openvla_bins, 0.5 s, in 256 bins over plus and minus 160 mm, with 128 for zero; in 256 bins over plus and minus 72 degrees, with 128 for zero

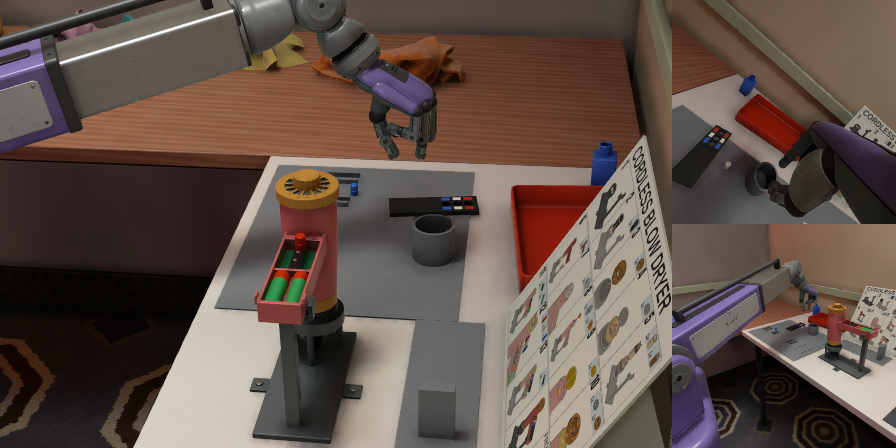R 94 -99 1481, 3 87 50, 98 6 -17, 6, tips 15 30 122, 15 66 123, 6 36 87, -8 31 78, -18 32 71. Base. Camera 795, -4 -87 -49

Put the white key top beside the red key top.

149 154 186 128 127 128 15 128 128 128 128 128 128 128 128 128 128 128 128 128 128 128 128 128 128
